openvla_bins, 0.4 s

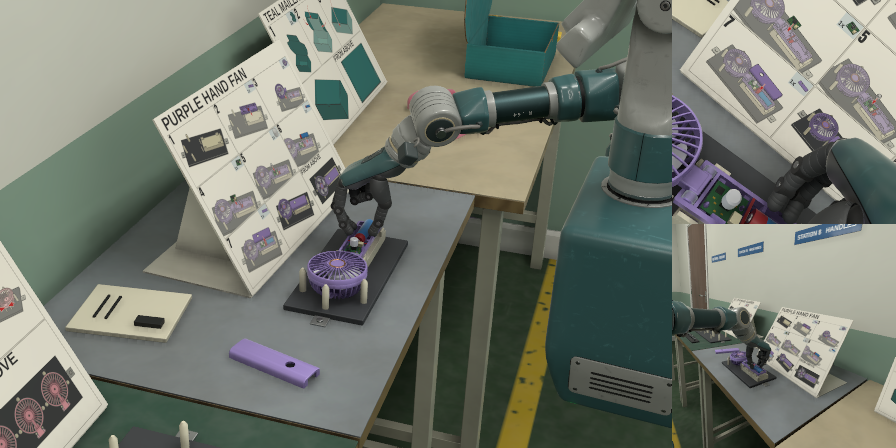R 40 5 1550, -3 90 43, -96 -14 24, 21, tips 15 27 124, 24 64 125, 6 63 125, -10 43 56, -22 42 51. Base. Camera 783, 1 -88 -47

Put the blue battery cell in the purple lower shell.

128 121 125 128 128 128 61 128 130 128 128 128 128 128 130 128 128 128 128 128 128 128 128 128 128
